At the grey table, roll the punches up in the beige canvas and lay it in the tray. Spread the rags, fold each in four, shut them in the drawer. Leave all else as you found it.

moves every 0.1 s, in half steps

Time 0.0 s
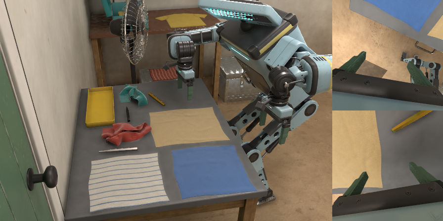C532 R515681577499600499468500595110e508644652 L589674486500600500468500595110e666612495

hold
E490490
E466467
E438440
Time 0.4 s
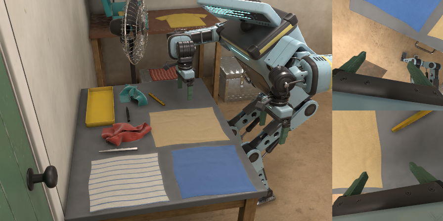C532 R515681577499600499468500595110e508644652 L589674486500600500468500595110e666612495

E421423
E426427
E450451
hold
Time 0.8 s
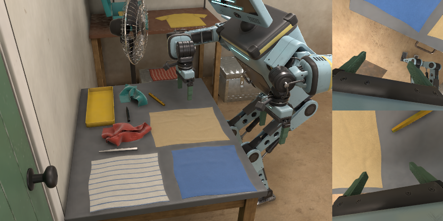C532 R515681577499600499468500595110e508644652 L589674486500600500468500595110e666612495

hold
hold
hold
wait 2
R498492542e485474545
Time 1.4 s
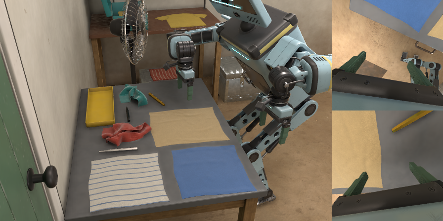C532 R515681577499600499468500595110e508644652 L589674486500600500468500595110e666612495

R497484584e473452590
R495480602e477460603
R495482602
R496482600
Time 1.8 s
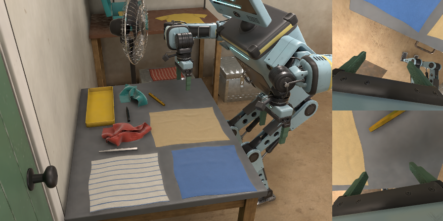C532 R515677594499600499468501595110e503637673 L589673486500600500468500595110e666612495

R496482600e498482597
R496482600e505470604
R496482600e512478597
R496480600e517494600
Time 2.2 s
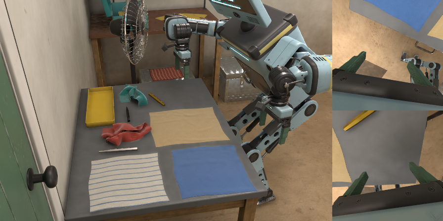C532 R513673619499600499468501595110e504633695 L589674486500600500468499595110e666612495

R494480599e523498595
R495482598e530500596
R495482598e536500594
R497482599e543502591
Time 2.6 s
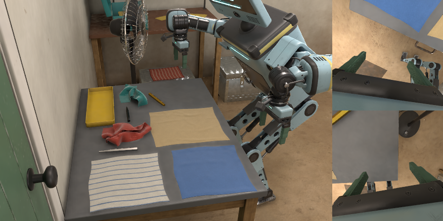C532 R512669641499600499468501595110e511633717 L589674486500600500468499595110e666612495

R497484592e546502583
R496490557
R498496518
hold
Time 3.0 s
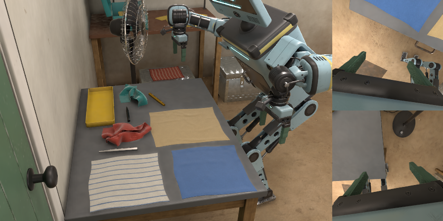C532 R512667654499600499468501595110e517633729 L589674486500600500468500595110e666612495

hold
hold
hold
B500501500
B501504499
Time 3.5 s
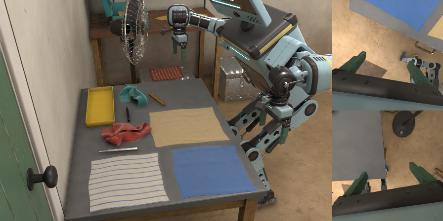C532 R512667653499600499468501595110e517633728 L589674486500600500468500595110e666612495

B503508497
B505512496
B506517495
B507521493
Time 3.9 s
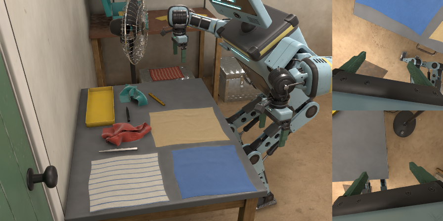C532 R512667649499600499469501595110e518633724 L587673481500600500469500595110e664612489

B509524492
B510527491
B511530490
B511532490
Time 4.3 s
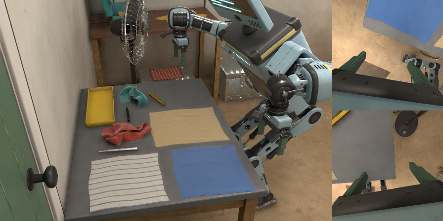C532 R512667641499600499471501596110e521633714 L584674471500600500472500596110e660612476

B512534489
B513535488
B513537488
B513537488
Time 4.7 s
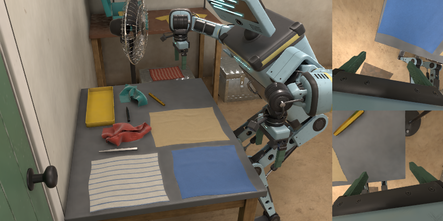C532 R512667628499600499475501597110e523633702 L577674455500600500475500597110e654612458

B514537488
B513536488
B513536488
B512534489
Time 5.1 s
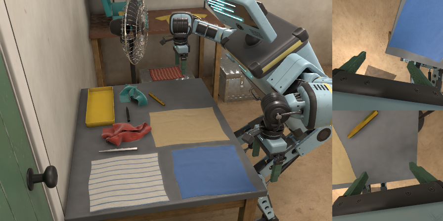C532 R512667615499600499479500598110e526633688 L570674439500600500479500598110e647612440

B512532490
B511530490
B509527491
B508524492
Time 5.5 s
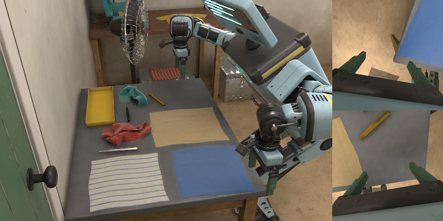C532 R511667604499600499482500598110e527633677 L564674427500600500482500598110e641612425

R502500501 B507520494
B506516495
B505512496
B503509497
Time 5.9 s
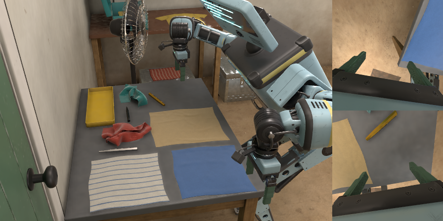C532 R510667598499600499483500599110e528633671 L561674420500600500484499599110e638612417

hold
hold
hold
hold
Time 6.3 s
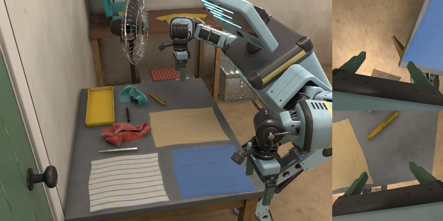C532 R510667597499600499484500599110e528633670 L560673419500600500484500599110e637612416

hold
hold
hold
hold
E491504
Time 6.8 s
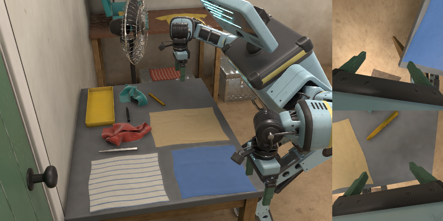C532 R510667597499600499484500599110e528633670 L560674419500600500484500599110e637612416

E469513
E447522
E440524
E455518
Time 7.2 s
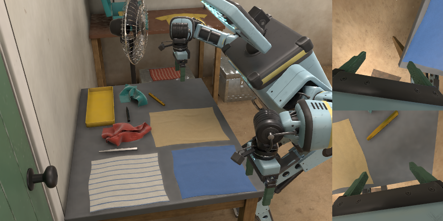C532 R510667597499600499484500599110e528633670 L560674419500600500484500599110e637612416

hold
hold
hold
hold
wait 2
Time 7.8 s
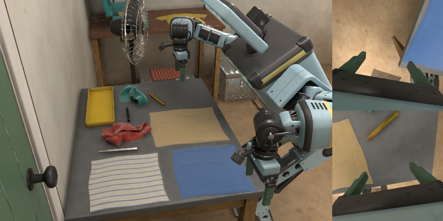C532 R510667597499600499484500599110e528633670 L560674419500600500484500599110e637612416

R488508498500514500493
R474516496500528500486
R470520497500534500500
R470520497500534500493
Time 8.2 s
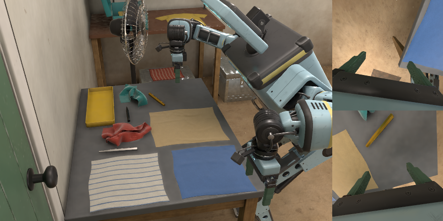C532 R506669596499600500501501600096e527634669 L560674419500600500484500599110e637612416

R470520495500534500500
R470520495500534500493
R470520495500534500500
R472518497500532500493
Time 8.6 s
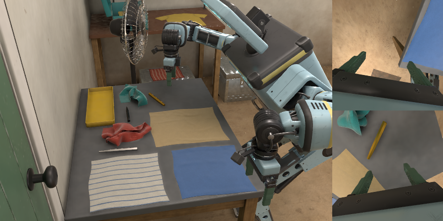C532 R499674595500600500527501596082e525636667 L560674419500600500484500599110e637612416

R472518497502532500500e493500493
R470518495502534500492e491500490
R470518495500534500500e493504493
R470520497500534500493
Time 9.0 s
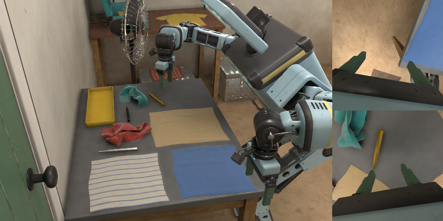C532 R493678595500600500550500586067e523637665 L560674419500600500484500599110e637612416

R470520495500534502500
R472518495500532502493
R472518497500532500500
R470520497500534500493
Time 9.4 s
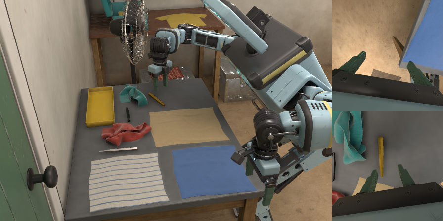C532 R487681594500600500568500573053e521639662 L560674419500600500484500599110e637612416

R470520495500534500500
R472518495500530500500
R484510497500518500500
hold
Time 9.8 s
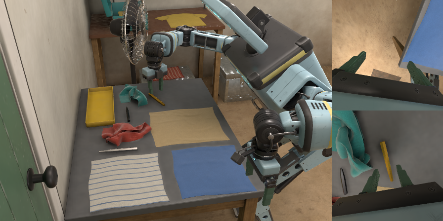C532 R481686593500600500584500554046e519640660 L560674419500600500484500599110e637612416

R500500500
hold
R500502500500500500497
R500518502
R501536504
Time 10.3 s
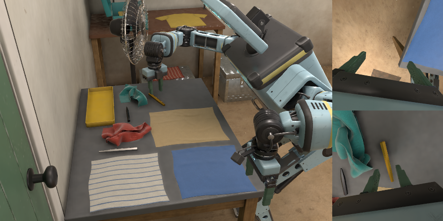C532 R481687593500600500584500554043e519641660 L560674419500600500484500599110e637612416

R503544505500500500497
R503542505
R499524504
R500508502e502496502
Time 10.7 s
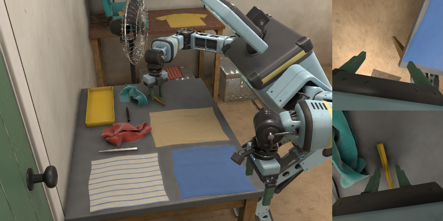C532 R481695594500600500584500554040e520645661 L560674419500600500484500599110e637612416

hold
hold
hold
R500502500
R500506500
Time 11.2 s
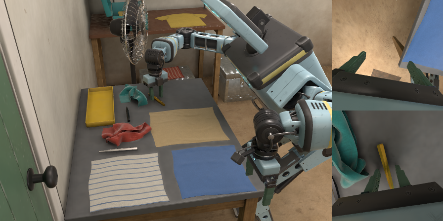C532 R481695594500600500584500554040e520644661 L560674419500600500484500599110e637612416

R500508500
R500506500
R500506500502502502500
R500506500
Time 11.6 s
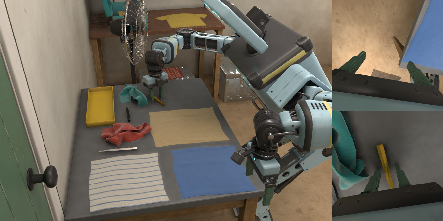C532 R481697594500600500585500553040e520644661 L560674419500600500484500599110e637612416

R500506500500500500500
R500506500
R500506500
R500500500
